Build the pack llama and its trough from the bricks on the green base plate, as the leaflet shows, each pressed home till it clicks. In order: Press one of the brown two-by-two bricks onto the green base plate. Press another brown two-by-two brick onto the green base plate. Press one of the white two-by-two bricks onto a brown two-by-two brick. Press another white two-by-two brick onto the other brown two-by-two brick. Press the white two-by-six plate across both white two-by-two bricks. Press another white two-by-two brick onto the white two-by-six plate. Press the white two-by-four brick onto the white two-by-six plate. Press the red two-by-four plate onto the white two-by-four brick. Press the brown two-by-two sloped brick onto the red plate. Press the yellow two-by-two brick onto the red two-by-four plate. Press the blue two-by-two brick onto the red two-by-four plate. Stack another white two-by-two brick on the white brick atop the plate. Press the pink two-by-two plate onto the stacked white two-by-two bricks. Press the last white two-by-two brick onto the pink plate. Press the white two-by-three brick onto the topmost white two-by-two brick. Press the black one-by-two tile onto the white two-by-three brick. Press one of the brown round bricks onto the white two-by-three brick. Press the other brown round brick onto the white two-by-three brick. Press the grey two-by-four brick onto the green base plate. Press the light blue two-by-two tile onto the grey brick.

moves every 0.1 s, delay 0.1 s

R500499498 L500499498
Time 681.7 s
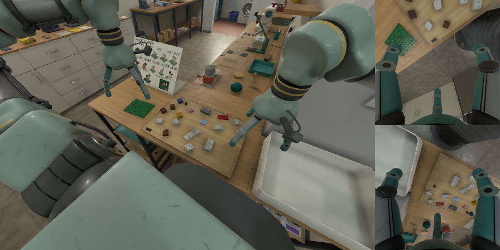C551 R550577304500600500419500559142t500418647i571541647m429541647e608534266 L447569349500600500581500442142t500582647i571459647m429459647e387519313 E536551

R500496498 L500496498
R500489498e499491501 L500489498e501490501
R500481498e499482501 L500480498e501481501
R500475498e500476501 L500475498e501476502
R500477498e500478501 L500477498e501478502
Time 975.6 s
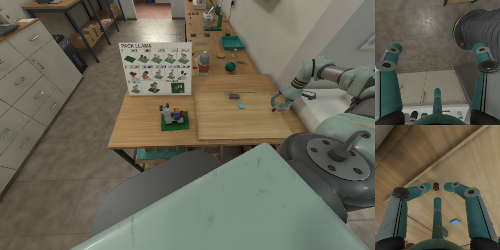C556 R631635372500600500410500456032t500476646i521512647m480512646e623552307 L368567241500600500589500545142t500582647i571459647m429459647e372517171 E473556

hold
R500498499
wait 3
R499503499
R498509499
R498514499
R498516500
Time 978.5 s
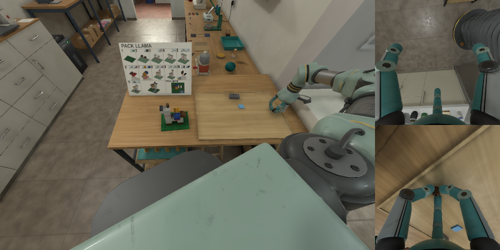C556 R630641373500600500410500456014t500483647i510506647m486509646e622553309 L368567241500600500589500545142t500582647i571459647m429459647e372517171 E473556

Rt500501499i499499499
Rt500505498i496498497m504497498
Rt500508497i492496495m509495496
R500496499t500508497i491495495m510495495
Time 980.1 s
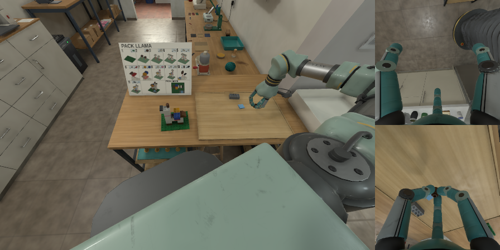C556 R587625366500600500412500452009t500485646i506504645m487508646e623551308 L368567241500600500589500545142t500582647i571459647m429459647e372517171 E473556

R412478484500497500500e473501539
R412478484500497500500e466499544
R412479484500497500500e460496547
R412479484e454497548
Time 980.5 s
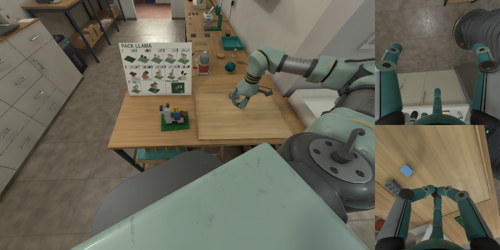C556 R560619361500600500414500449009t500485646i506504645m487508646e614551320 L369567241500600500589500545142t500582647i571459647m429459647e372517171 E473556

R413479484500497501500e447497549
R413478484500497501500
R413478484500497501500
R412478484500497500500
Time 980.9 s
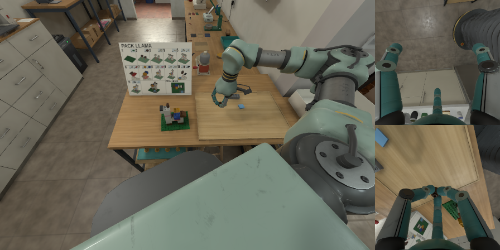C556 R534613357500600500415500447009t500485646i506504645m487508646e598550335 L369567241500600500589500545142t500582647i571459647m429459647e373517171 E473556

R412479484500497500500
R412478484500497500500
R413479484i490494494
R414479484499497501500
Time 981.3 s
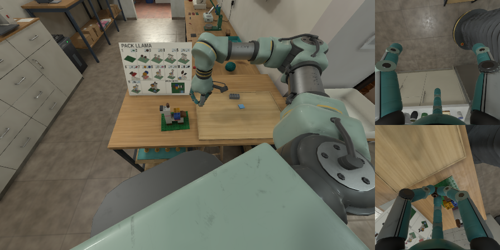C556 R508607353501600500417501444009t500485646i506504645m487508646e574548346 L369567241500600500589500545142t500582647i571459647m429459647e373517170 E473556

R416481484
R426486486500497501500
R443494489
R463500493
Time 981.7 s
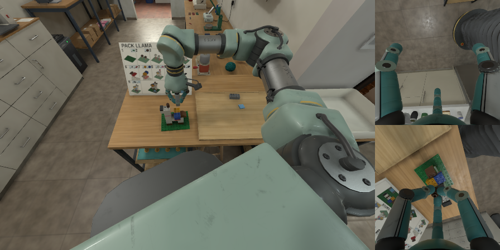C556 R483602349500600500418500442009t500485646i506504645m487508646e551546351 L369567240500600500589500545142t500582647i571459647m429459647e373517170 E473556

R481502496
hold
hold
hold
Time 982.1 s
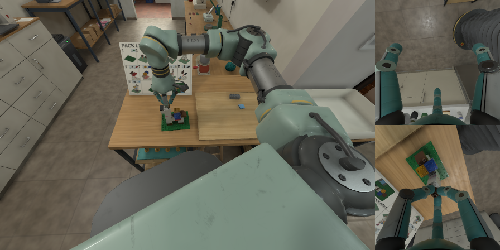C556 R476602347500600500419500442009t500485646i506504645m487508646e547546351 L369567240500600500589500545142t500582647i571459647m429459647e373517170 E473556

hold
hold
hold
hold
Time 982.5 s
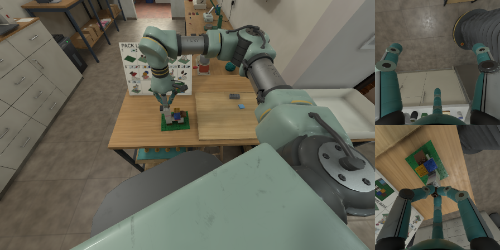C556 R476602347500600500419500442009t500485646i506504645m487508646e546546351 L369567240500600500589500545142t500582647i571459647m429459647e373517170 E473556

R504499500
hold
Rt500510495i491495494
hold
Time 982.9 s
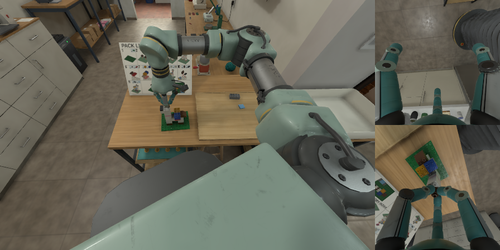C556 R476602347500600500419500442009t500485646i506504645m487508646e547547351 L369567240500600500589500545142t500582647i571459647m429459647e373517170 E473556

hold
hold
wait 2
R502504498503500500500
R502508498506500500500
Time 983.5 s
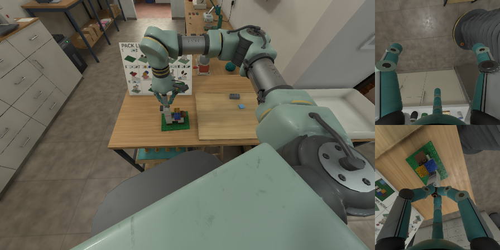C556 R476602347500600500419500442009t500485646i506504645m487508646e547547351 L369567240500600500589500545142t500582647i571459647m429459647e373517170 E473556

R502514497507500500500
R501517499
R501515500
R501510501i492495495m513491492
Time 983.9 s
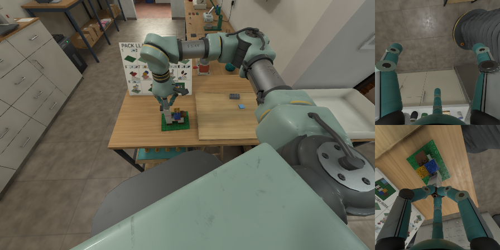C556 R476606347500600506419504442009t500485646i506504645m487508646e546549351 L369567240500600500589500545142t500582647i571459647m429459647e373517170 E473556

R502505501
R502503501
R502502501
R501501501
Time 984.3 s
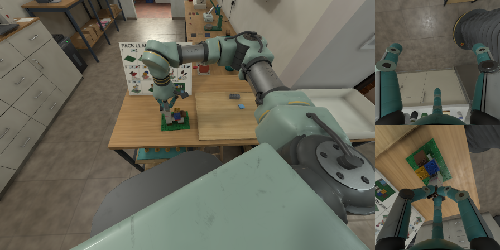C556 R476609348500600507419504442009t500485646i506504645m487508646e547550351 L369567240500600500589500545142t500582647i571459647m429459647e373517170 E473556

hold
R500500500
hold
R501500498
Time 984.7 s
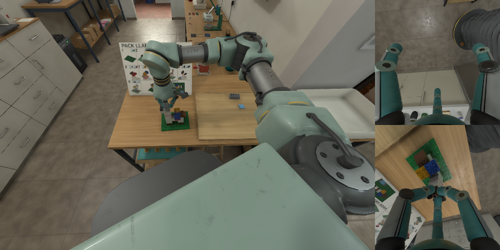C556 R476609348500600507419504442009t500485646i506504645m487508646e546550351 L369567240500600500589500545142t500582647i571459647m429459647e373517171 E473556

R502500498
R503500498
R503500499
R503500500
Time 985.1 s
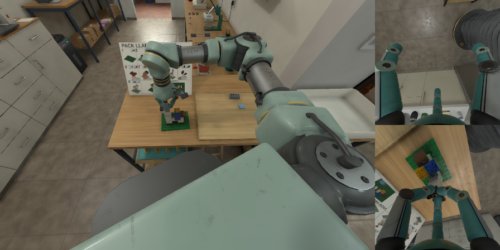C556 R476609348500600507419504442009t500485646i506504645m487508645e546550351 L369567240500600500589500545142t500582647i571459647m429459647e373517170 E473556

R502500501
hold
R501500500
hold
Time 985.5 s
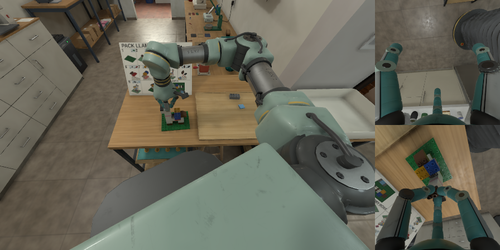C556 R476609348500600507419504442009t500485646i506504645m487508645e547550351 L369567240500600500589500545142t500582647i571459647m429459647e373517171 E473556

R501502499
R501504499
R501506500
R501506500
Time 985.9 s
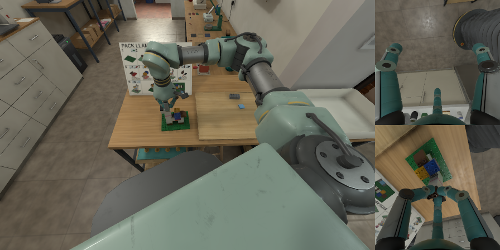C556 R476610348500600507419504442009t500485646i506504645m487508645e547551351 L369567241500600500589500545142t500582647i571459647m429459647e373517171 E473556

hold
hold
R502502499t500510495i492496496m512491493
R502500500
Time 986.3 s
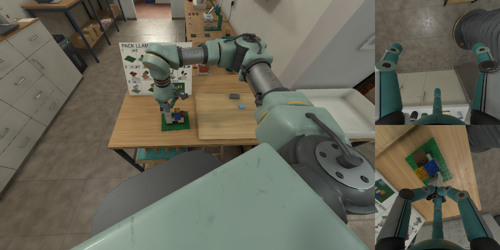C556 R476610348500600507419504442008t500486646i506504645m487508645e546551351 L369567241500600500589500545142t500582647i571459647m429459647e373517171 E473556

hold
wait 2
R502500499t500508496i494497497m509493495
R501499499t500503499i498499499m503497498
R501498499t500499500i501500500m499500500
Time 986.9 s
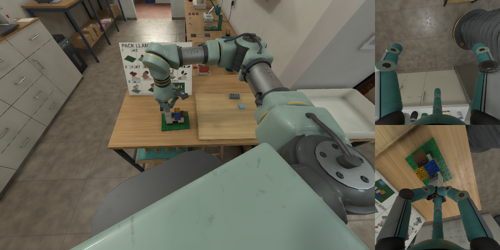C556 R476610348500600507419504442011t500485646i506504646m486509646e547551351 L369567241500600500589500545142t500582647i571459647m429459647e373517171 E473556

R501496499t500498500i502501500m498501500
R501486499t500497500i503502500m498501500
R503474501t500496500i504502500m497502500
R513463506499498500500t500488500i516509500m489506500
R526461513498494500500t500485501i519511501m487507501
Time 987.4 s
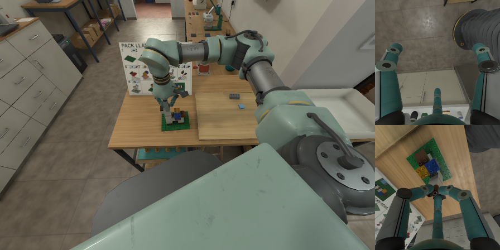C556 R477605348500600507419504442021t500479646i512507646m482511646e547547351 L369567240500600500589500545142t500582647i571459647m429459647e373517170 E473556

R546476523496486500500m490505501
R563496532494478499500i510505501
R574513539493472498500t500498500m498501500
R579522542492469497500
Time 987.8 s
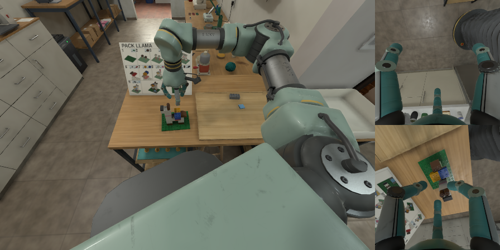C556 R492601356500600502431501428049t500467647i528516647m473516647e562543349 L369567241500600500589500545142t500582647i571459647m429459647e373517171 E473556

R580525542492468497500m499500500
R580526541492467496500
R580526541493467495500
R580526541493466494500
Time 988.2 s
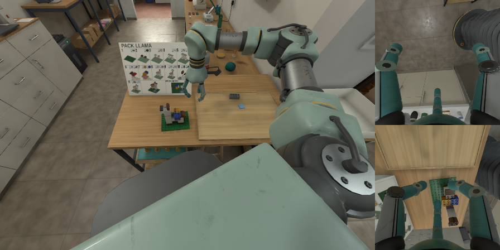C556 R512608367504600494454497411049t500467647i528516647m472516647e575544346 L369567240500600500589500545142t500582647i571459647m429459647e373517170 E473556

R580526542494466494500
R580527542494466493500
R580526541495467493500
R580526541496467492500
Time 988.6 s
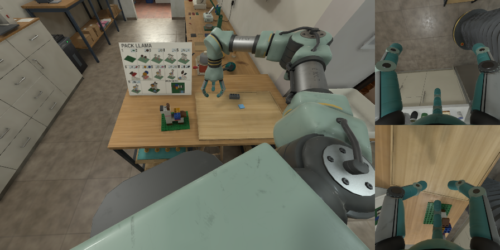C556 R536616380512599490487492401049t500467647i528516647m472516647e583545343 L369567240500600500589500545142t500582647i571459647m429459647e373517170 E473556

R579526541496467492500
R579526540497467491500
R578527539498467491500
R574527536499470492500
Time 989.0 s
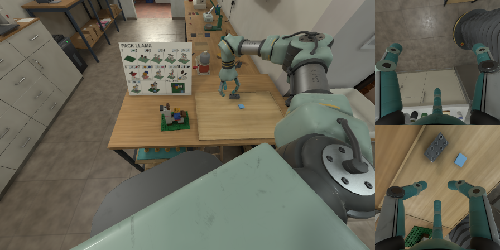C556 R563625394525597493523487404049t500467647i528516647m472516647e585547342 L369567240500600500589500545142t500582647i571459647m429459647e373517170 E473556

R560526529499478494500
R543523521500487496500
R524516512
hold
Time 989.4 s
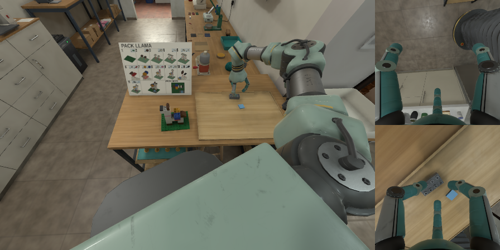C556 R578633402530595497540484410049t500467647i528516647m472516647e584552342 L369567240500600500589500545142t500582647i571459647m429459647e373517170 E473556

hold
hold
hold
hold
hold
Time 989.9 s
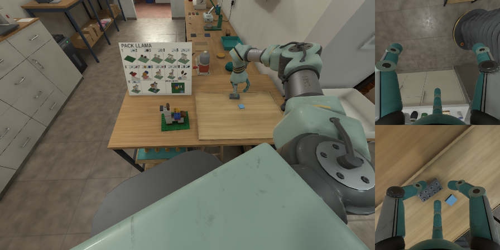C556 R579634403531595497540484410049t500467647i528516647m472516647e584553342 L369567240500600500589500545142t500582647i571459647m429459647e373517170 E473556

hold
R499498498
hold
hold
hold
R500499499
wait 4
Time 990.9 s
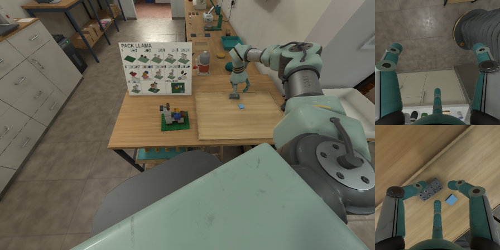C556 R579634403531595497540484410049t500467647i528516647m472516647e584553342 L369567240500600500589500545142t500582647i571459647m429459647e373517170 E473556

hold
R499504499500499500500
R498509499
R498514499
R499516499
R500514499
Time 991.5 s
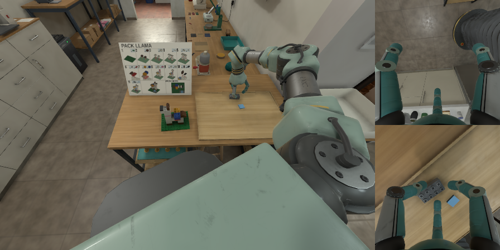C556 R579637403531595497541484410049t500467647i528516647m472516647e583555342 L369567240500600500589500545142t500582647i571459647m429459647e373517170 E473556

R500510499
hold
hold
hold
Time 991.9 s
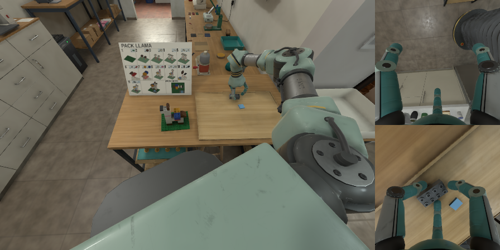C556 R579640403531595498541484410049t500467647i528516647m472516647e582556343 L369567240500600500589500545142t500582647i571459647m429459647e373517170 E473556

hold
Rt500504500i496498500m504498500
Rt500509500i493496500m507496500
Rt500505498i494497498m506497498
Rt500503500i498499500m502499500
Rt500502500i496498500m501499500
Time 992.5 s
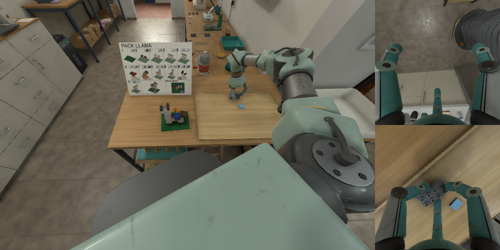C556 R579640403531595498541484410037t500473646i522513646m477514646e582557343 L369567240500600500589500545142t500582647i571459647m429459647e373517170 E473556

Rt500498501i498499501m499500501
Ri496498500
Rt500504499i496498498m506496498
Rt500512496i489494494m514492494
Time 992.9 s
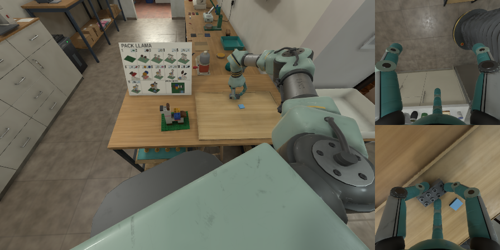C556 R579640403531595498541484410036t500472647i520512646m476514647e582557343 L369567240500600500589500545142t500582647i571459647m429459647e373517170 E473556

Rt500518493i483490490m520488490
Ri486492493
R501494498i486492493m517487491
R498488498t500512496i489494495m514489493
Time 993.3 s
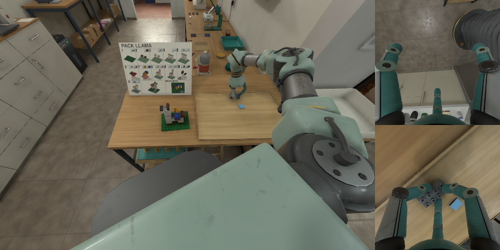C556 R579640403531595498541484410028t500476646i516509644m480513646e583557343 L369567240500600500589500545142t500582647i571459647m429459647e373517170 E473556

R487481495500499500500t500509497i492496497m511490495
R472478492i492496496
R450482485500498500500t500510496e487485507
R431487481500497500500m511489494
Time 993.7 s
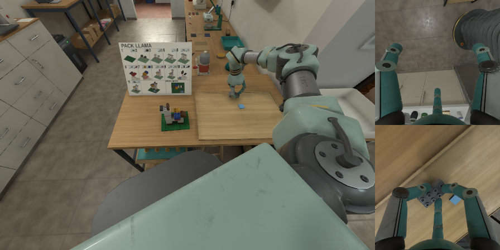C556 R572635401531595498542485411029t500476646i516509645m480514646e583553343 L369567240500600500589500545142t500582647i571459647m429459647e373517170 E473556

R419492477500496500500
R413495476500496500500
R412496475500496500500
R411497475500496500500i492497496m511489494
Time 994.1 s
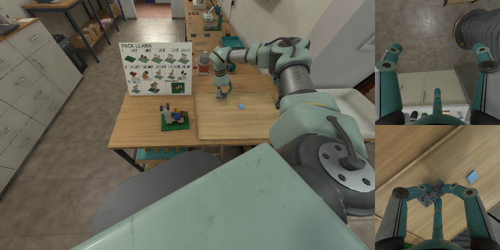C556 R551633396531595499545485412029t500476646i516509645m480513646e577551345 L369567240500600500589500545142t500582647i571459647m429459647e373517170 E473556

R412497474
R411497475500496500500
R411497475500496501500
R411497475500496501500
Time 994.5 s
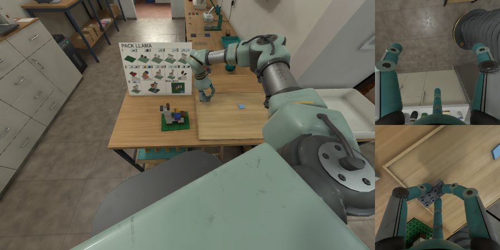C556 R521633388531595501549485414029t500476646i516510645m479513646e557550350 L369567240500600500589500545142t500582647i571459647m429459647e373517170 E473556

R412497475499496501500
R412497475499496501500i491497496m512488493
R412498474500496501500
R412499473500496500500t500511496i490497496m513487493
